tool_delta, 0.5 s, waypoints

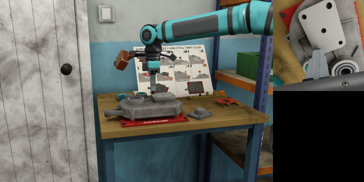R 66 247 990, 0 100 -1, 3 -1 -100, 0. Camera 360, 0 25 97, 100 2 0

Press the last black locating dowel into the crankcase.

R582443479501500501501
